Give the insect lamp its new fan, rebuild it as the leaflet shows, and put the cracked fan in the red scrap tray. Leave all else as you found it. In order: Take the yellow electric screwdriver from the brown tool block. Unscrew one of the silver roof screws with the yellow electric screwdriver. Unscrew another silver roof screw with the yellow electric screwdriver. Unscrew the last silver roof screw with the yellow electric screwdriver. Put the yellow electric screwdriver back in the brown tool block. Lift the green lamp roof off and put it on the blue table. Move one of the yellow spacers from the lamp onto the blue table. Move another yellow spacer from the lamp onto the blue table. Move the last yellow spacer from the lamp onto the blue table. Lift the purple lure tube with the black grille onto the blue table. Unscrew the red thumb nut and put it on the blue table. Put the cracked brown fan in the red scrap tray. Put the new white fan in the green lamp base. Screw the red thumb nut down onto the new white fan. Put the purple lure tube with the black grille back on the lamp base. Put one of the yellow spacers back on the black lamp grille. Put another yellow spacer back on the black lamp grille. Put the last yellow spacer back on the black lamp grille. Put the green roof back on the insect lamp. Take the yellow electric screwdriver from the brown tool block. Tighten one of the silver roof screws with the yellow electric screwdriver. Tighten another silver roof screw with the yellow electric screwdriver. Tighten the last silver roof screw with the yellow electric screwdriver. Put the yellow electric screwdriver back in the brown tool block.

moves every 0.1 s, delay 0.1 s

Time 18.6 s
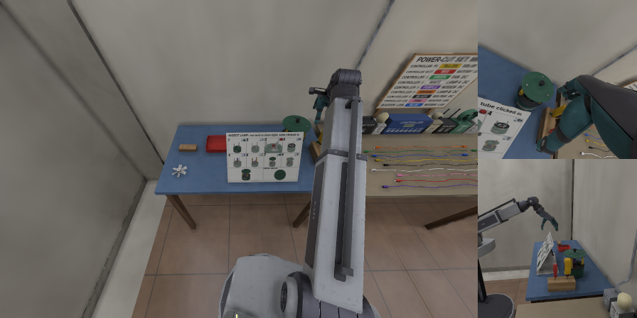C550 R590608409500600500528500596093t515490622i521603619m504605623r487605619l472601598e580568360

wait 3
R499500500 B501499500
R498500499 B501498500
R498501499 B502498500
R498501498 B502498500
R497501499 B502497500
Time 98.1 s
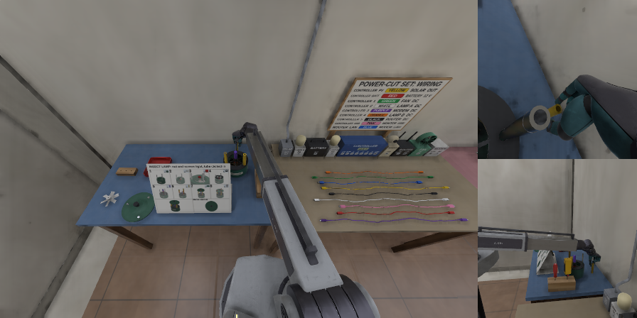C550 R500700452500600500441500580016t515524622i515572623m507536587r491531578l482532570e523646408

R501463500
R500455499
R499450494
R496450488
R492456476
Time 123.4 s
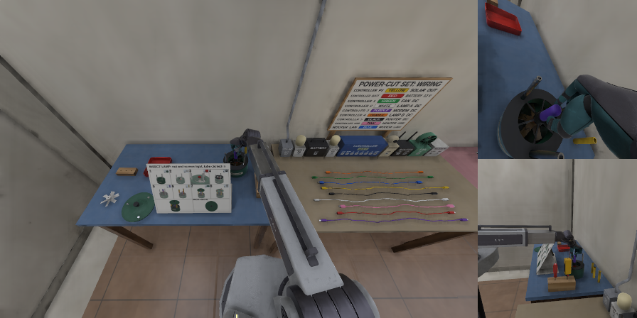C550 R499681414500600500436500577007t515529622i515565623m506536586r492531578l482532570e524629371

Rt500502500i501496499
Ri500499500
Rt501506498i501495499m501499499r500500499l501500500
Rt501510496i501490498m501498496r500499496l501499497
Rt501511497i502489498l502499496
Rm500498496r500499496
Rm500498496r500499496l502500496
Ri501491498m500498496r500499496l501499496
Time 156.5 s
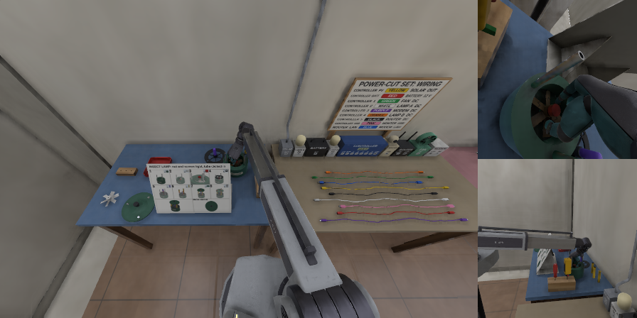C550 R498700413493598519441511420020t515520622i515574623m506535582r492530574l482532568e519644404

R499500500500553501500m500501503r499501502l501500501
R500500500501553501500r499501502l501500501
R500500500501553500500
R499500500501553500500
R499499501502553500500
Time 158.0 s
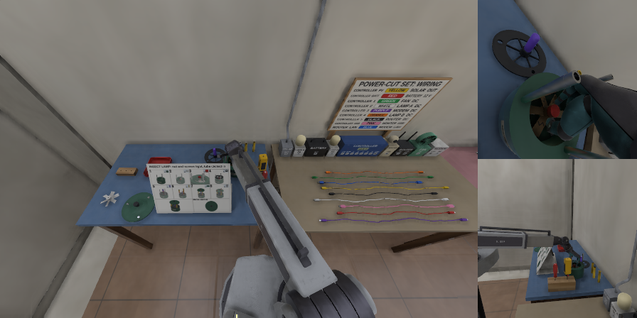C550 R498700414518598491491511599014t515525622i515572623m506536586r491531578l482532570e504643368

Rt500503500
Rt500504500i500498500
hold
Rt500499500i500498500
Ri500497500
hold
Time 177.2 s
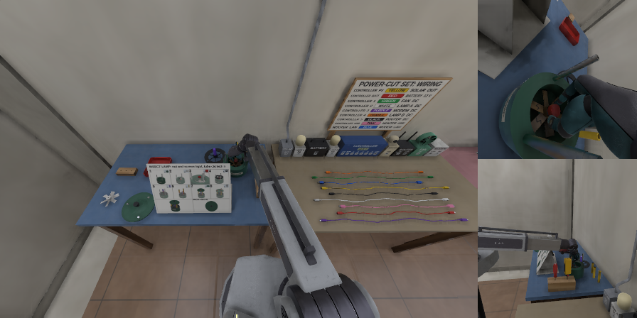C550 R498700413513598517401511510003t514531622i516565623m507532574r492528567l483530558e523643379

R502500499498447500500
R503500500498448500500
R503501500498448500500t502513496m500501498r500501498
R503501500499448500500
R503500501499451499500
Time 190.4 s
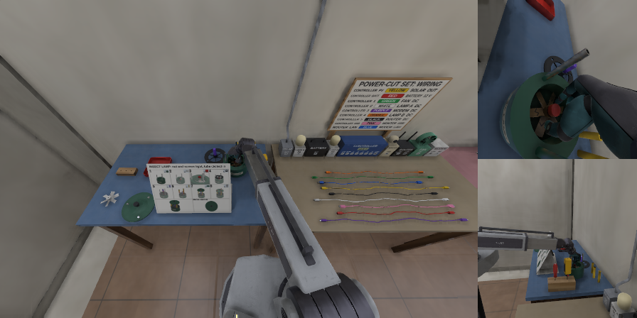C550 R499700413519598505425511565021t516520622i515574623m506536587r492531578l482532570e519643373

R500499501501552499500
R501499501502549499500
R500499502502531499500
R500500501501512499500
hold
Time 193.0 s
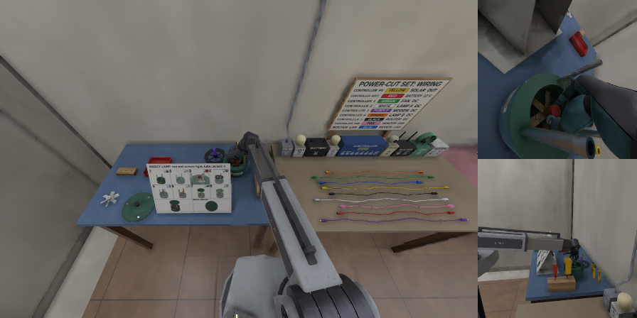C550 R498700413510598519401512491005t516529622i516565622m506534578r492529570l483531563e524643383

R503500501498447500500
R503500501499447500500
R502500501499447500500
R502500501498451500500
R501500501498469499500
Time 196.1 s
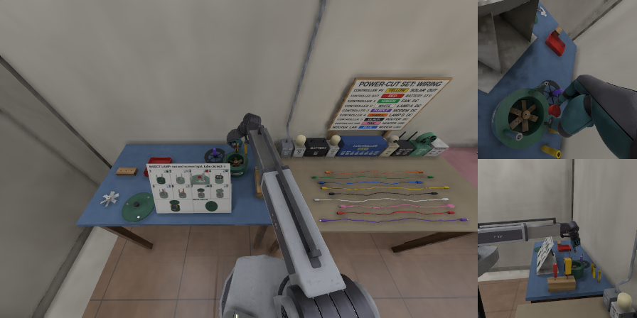C550 R498668413513598515403510521004t516530622i516565622m506533577r492530569l483531562e523616379

R507491502l501500502
R515485505500499500500
R530489511500498500500
R544499517500496500500
R551506519500495500500
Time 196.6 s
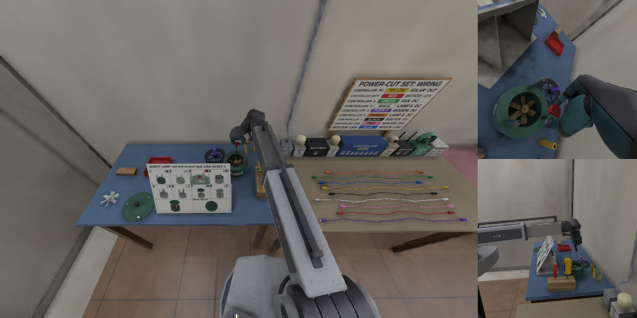C550 R505663416513598515402510519004t516530622i516566622m506533578r492530570l482531563e529612382

R552512519500496500500
R549519518500496500500
R545526517500495499500
R536536514500496499500
R527545510500497500500
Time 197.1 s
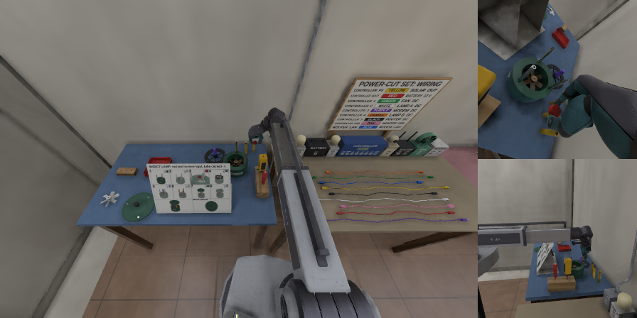C550 R531671426512598516401510511004t516530622i516566622m506533578r492530570l482531563e552619393

R516551505500497500500
R508553502500497500500
R502555501500497499500
R501554500500497499500
R500547500500498500500i500495500r500500499l501501500
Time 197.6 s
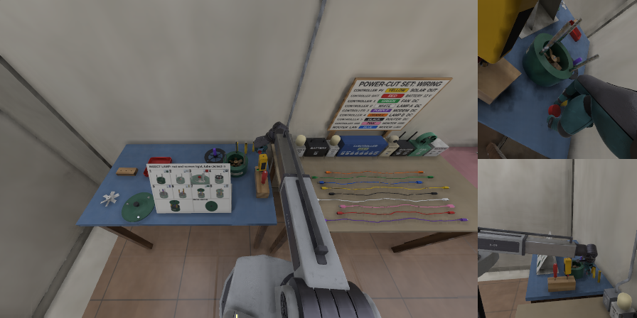C550 R539698428511598517401510505004t516530622i516566622m506533578r492530570l482531563e559642398

R500538500t500505499i500494500m500500499r500500498
R500529499500499500500l501500499
R501521499t500504499i500495499
R501511500i500497500l501500500
Rt500504499i500498500
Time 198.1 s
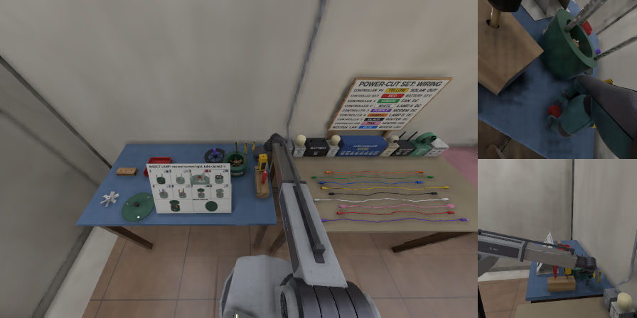C550 R539717428510598517401510502004t515530622i515565623m506533577r492530569l482531562e559659399

Rt500501500i500499500r500501500
Rt501500500i500501500r500500501l500500501
Rt500499500r500499500l500500501
Ri500502500r500499500l500500499
Rr500500499l500500499
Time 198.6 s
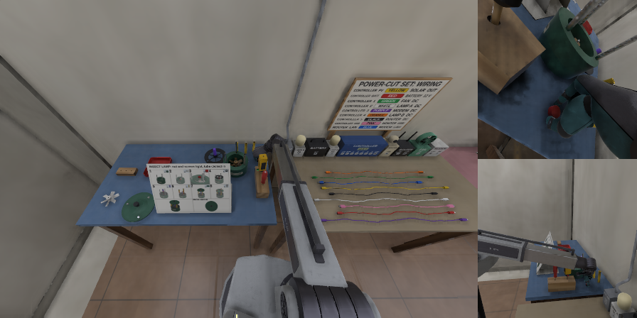C550 R533719429510598517401510502007t516527622i515564623m506533577r492529570l482531562e554660399

Rt500498499i500505500
Rt500494499i500510500m500501503r500501502l500501502
Rt500492499i500513500m500501505r500500504l501500505
Rt500495500i500514500m500502507r499501507l500501504
Rt499499500i499515500m500501505r499500504
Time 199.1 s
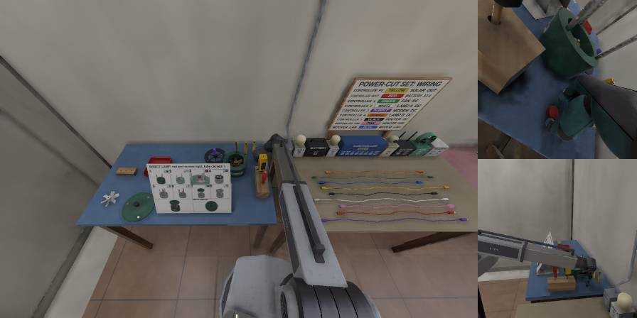C550 R533719429510598517401510502013t515522622i516567622m507534580r492530571l482531564e554660399

R499503500i499514501m500501503r500501503l500501502
Rt500501500i499513500m500501503r500501502l500501505
Ri499511500r500501502
Rl500501502
Rl500500501
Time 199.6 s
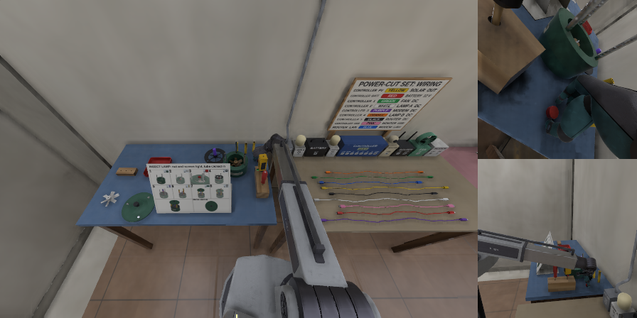C550 R533718429510598517400510502020t515521622i515575622m507536586r491531578l482532569e554660399

hold
R499502500i500508500
R499492500i500507500
R500480500
R501465500500498500500i500496500
R501455500500497501500i500493500
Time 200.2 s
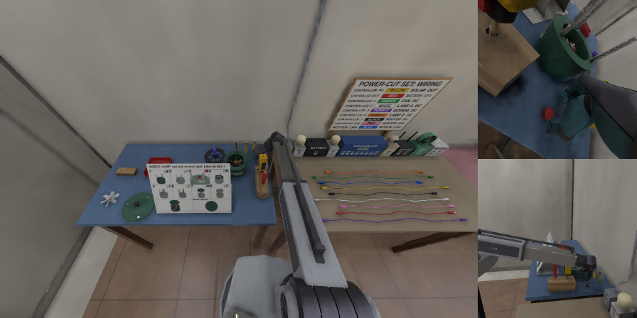C550 R539712428510598517401510502023t515521622i515582623m507536587r491531578l482532570e559655399

R501450500499496501500i500493500
R501448500499495501500
R500447500499494501500
R498447499499494502500i500500501
R490449497498494502500t500504499i500496500m500499497r500499497l501500499
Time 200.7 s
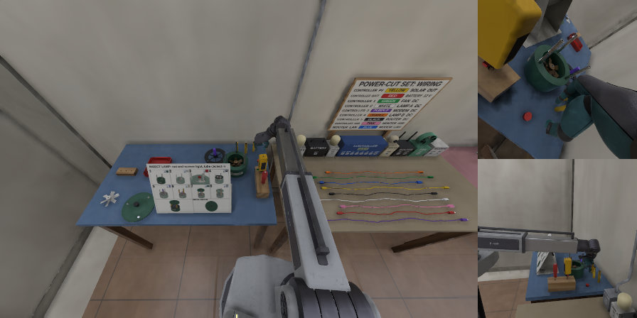C550 R538684428507598517401508493019t515521622i515575623m507536587r491531578l482532570e560633400

R481454493498493502500t500499500i500501500m499500500r500500499l501500501
R468465488498492502500i500501500m500501501r500501500
R459476485499491503500t500498501i500502500r500500501
R453488483499491503500
R452496482498492502500
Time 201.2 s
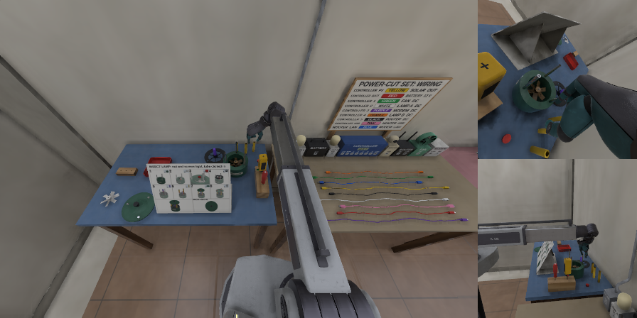C550 R523665423501599516402504478020t515521622i515575623m507537587r491531578l482532570e550615400

R453502481498492503500
R456504483498491503500r500500499
R466505487499494502500
R477507492
R489505496
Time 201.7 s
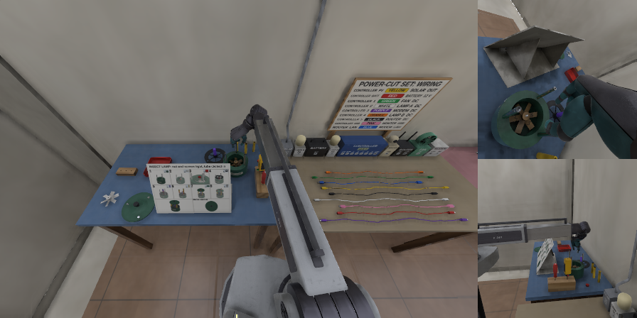C550 R500666414496599513406501466020t515521622i515575623m507537587r491531578l482532570e531616396

hold
hold
hold
R501511499500495500500
R501524499500491500500
R501535500500490500500
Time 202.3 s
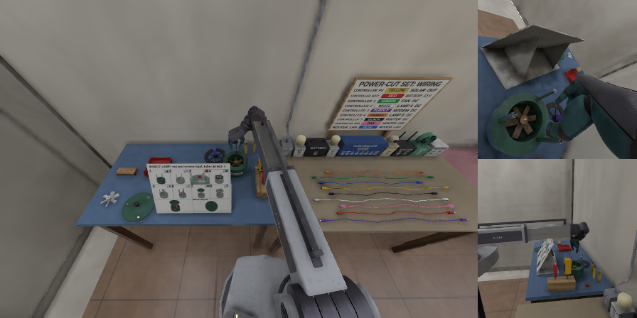C550 R498670413495599513408500462020t515521622i515575623m507537587r491531578l482532570e528621397

R501540501500491500500
R501545500
R501546500
R501542500
R501535500
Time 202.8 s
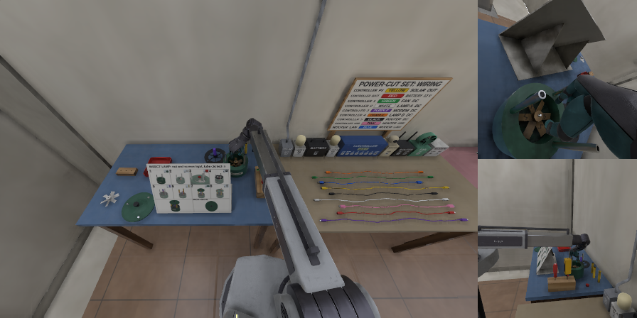C550 R498692413494599512412500453020t515521622i515575623m507537587r491531578l482532570e527641399

R501527500
R501520500
R501511500
hold
hold
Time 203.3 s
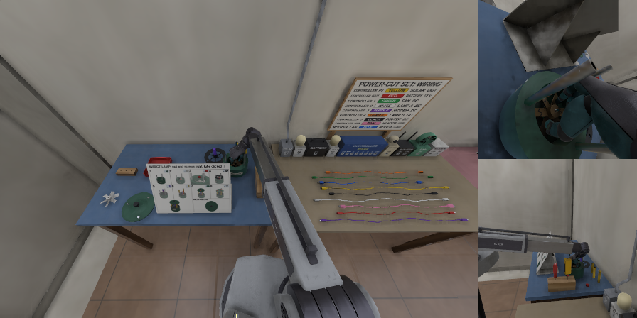C550 R498703413494599512412500453020t515521622i515575623m507537587r491531578l482532570e527649399

Rt500502500i500499500
Rt500505500i500496500
Rt500505500i500496500
Rt500505500i500496500
Rt500504500i500496500
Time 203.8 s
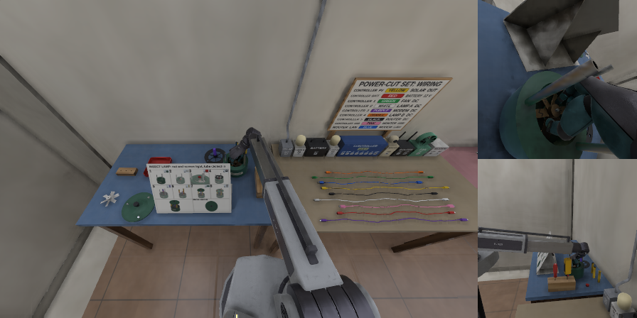C550 R499703413494599512412500453015t515525622i515571623m507537587r491531578l482532570e527649399

Rt500504500i500496500
Rt499504500i500495500
Rt500504500i501495499
Rt500505500i501495499
Rt501504498m500499499
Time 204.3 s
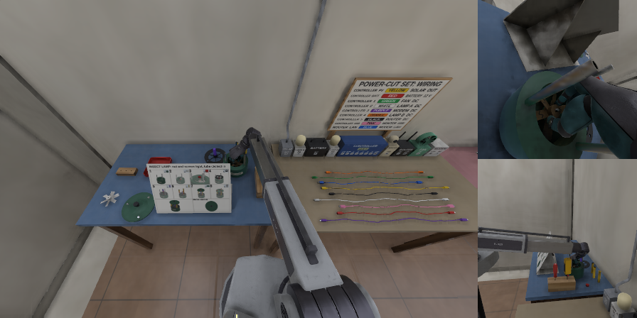C550 R499703413494599512412500453007t515530622i515566623m507537587r491531578l482532570e527649399

R500498500t501509497i501492499m500498496r500499496l501500498
R500494500t501512496i501488498l501499496
R501491500m500498496r500499496l502499496
R501489500t502513496i502487497m500498496r500499496l502499496
R501486500m500498496r500499496l502500496
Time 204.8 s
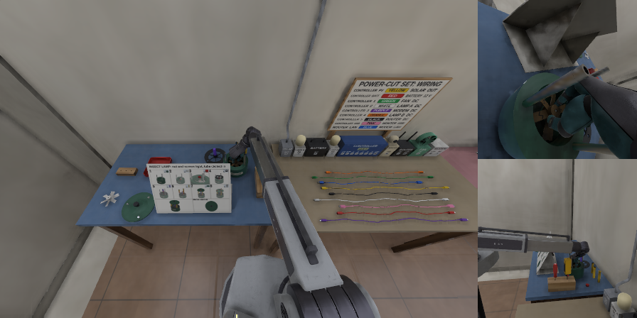C550 R498701413494599512412500453004t515531622i515564622m507535583r492530575l483531567e527647399

R500483500m500499496r500499496l501499496
R500480500m500499496r500499496l501499496
R501479500m500499496r500499496l500500497
R501480500500506501500m500499496r500499496
R501483500500512501500m500499496r500499496l500501498
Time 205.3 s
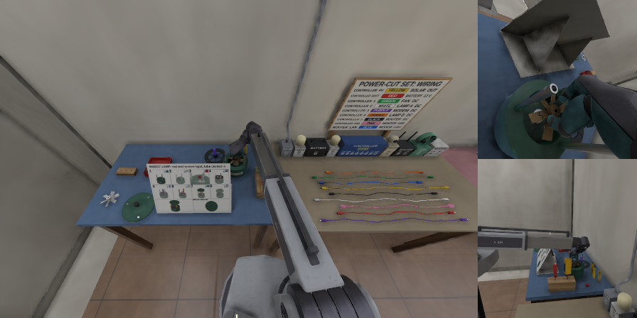C550 R498692413494599512412501453003t515531622i516564622m507532577r492529570l484530560e527638399

R500485500500515500500m500500496r500499496
R500485500500517500500
R500486500500518500500
R501486500500517500500m500500498r500501498l500500499
R500486500500517500500
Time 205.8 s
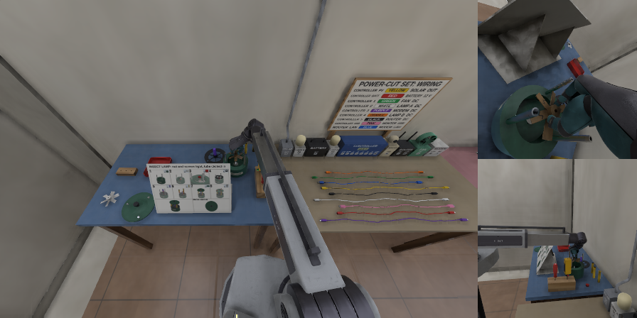C550 R498683413497599513402500479003t515531622i516564622m507532572r492528566l483531558e529631391

R500485500501518500500
R500486500501518500500r500501498
R501486499500517501500
R501486500500517501500
R500486500501517500500
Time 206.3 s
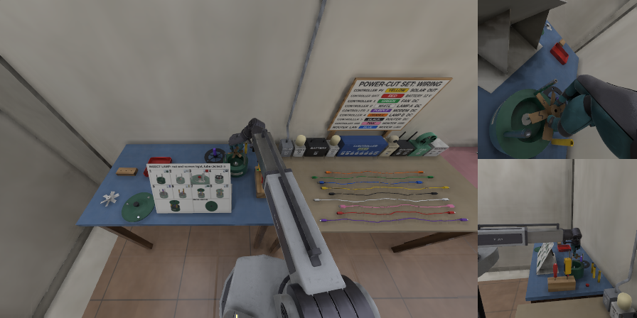C550 R498675413501599513401500512003t515531622i516564622m507532570r492529564l483531556e529624382

R500486500501517500500
R500486499500517500500
R500485500500517500500
R500486500500517500500
R501488500500516500500
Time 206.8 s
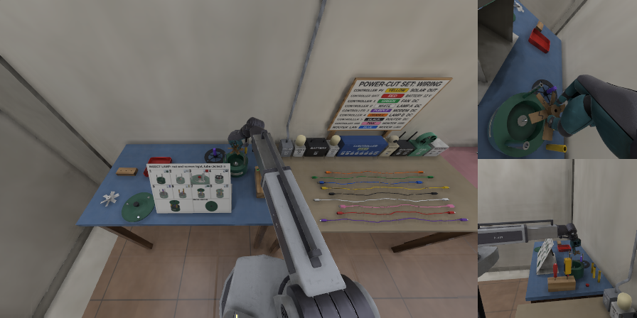C550 R498667413505599512409500542003t515531622i516564622m507532570r492529564l483531556e526617374

R501489500501513500500
R500493500501508500500
hold
hold
Rt503514495
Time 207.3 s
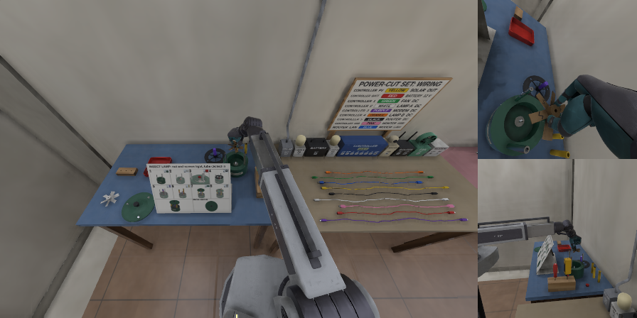C550 R498663413508599511419499559003t515531622i516564622m507532570r492529564l483531556e524614369

hold
B499502500
B498507500
B497512500
B495517500
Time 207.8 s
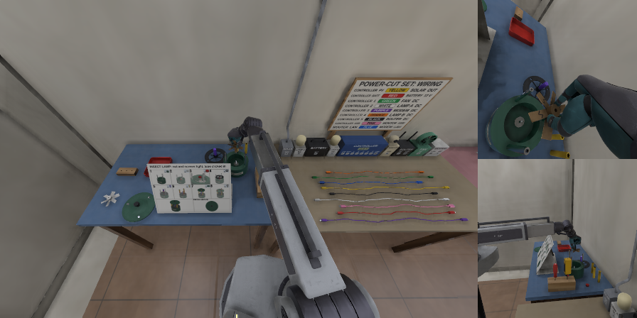C550 R497663413508599512419499559002t516531622i516564623m507532570r492529564l483531556e521614370

B493522500
B492527500
B491532500
B490536500
B488539500
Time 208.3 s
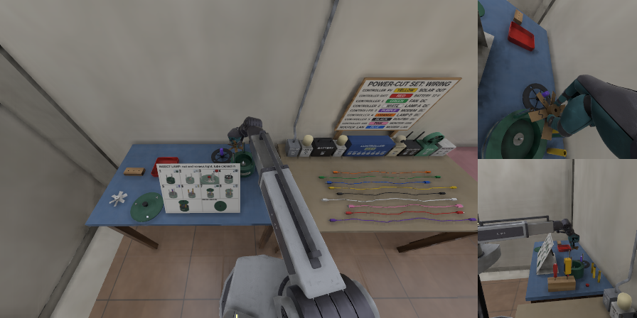C550 R496660417508599512419499559002t516531622i516564623m507532570r492529564l483531556e521611374

B487543500
B486546500
B486549500
Rt501512496 B485551500
B484554500
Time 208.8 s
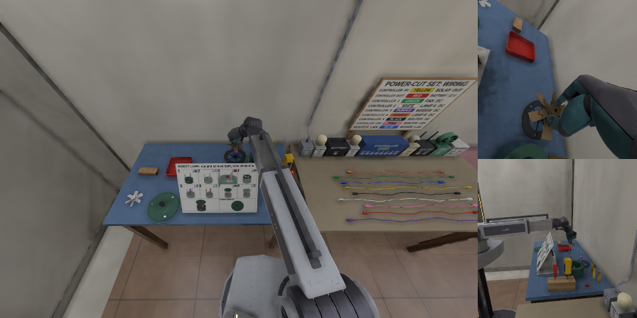C550 R491667414508599512420499560002t516531622i516564623m507532570r492529564l483531556e515618370

B484555499
B484555499
B484556500
B484556500
B484556500
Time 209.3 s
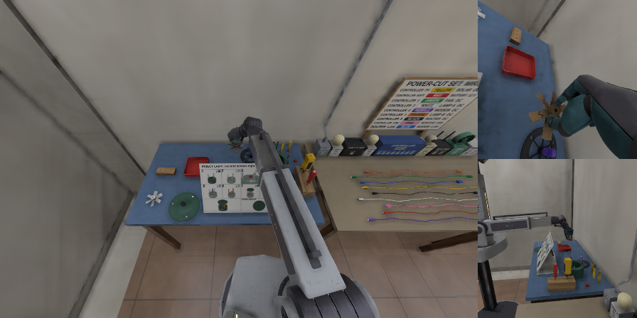C550 R494664416508599512419499559002t516531622i516564623m507532570r492529564l483531556e519615373

B484555500
B484553500
B485551500
B486549500
B486546500
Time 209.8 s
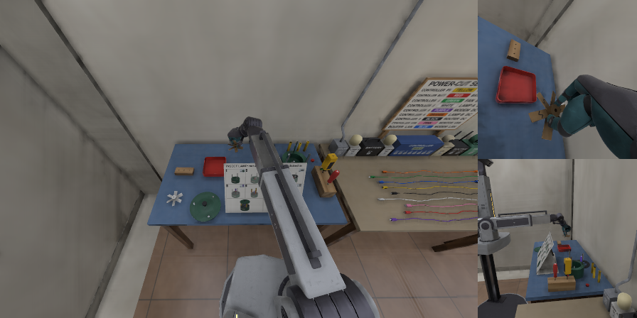C550 R495666412508599512419499559002t516531622i516564623m507532570r492529564l483531556e521617368

B487542500
B488539500
B490535500
B491531500
B492526500
